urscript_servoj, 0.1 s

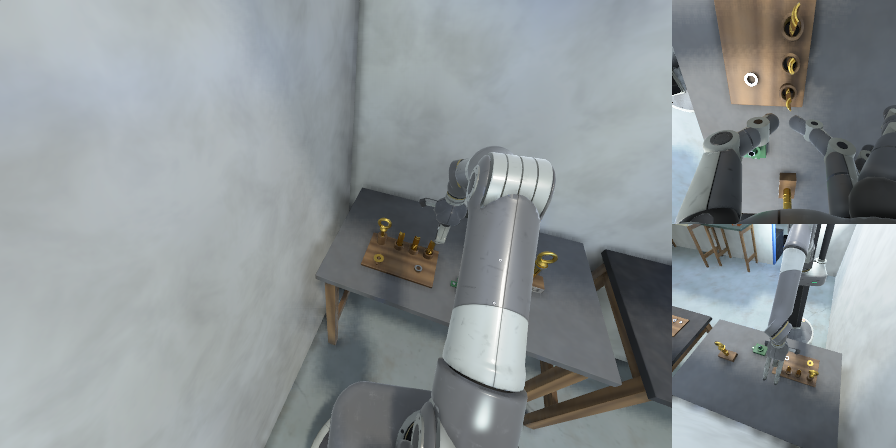R joints 9 52 -2 76 -15 62 -14, 713 -123 149, 0 0 -100, 97 -25 0, 13, tips 0 -19 176, 30 125 157, 0 17 178, -30 122 159. Torso joints 836. Base. Camera 19 168 906, 68 9 -73, 13 -99 0
servoj([0.1641, 0.8994, -0.0336, 1.3197, -0.2629, 1.0823, -0.2381])
rq_move(234)
set_thumb([0.000, -0.019, 0.176])
set_index([0.030, 0.125, 0.157])
set_middle([0.000, 0.017, 0.178])
set_ring([-0.030, 0.122, 0.159])
set_torso([0.836])
set_base([0.000, 0.000, 0.0000])

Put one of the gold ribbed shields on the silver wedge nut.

servoj([0.1517, 0.9260, -0.0320, 1.2934, -0.2601, 1.0784, -0.2247])
rq_move(233)
set_thumb([0.000, -0.019, 0.175])
set_index([0.030, 0.125, 0.156])
set_ring([-0.030, 0.126, 0.156])
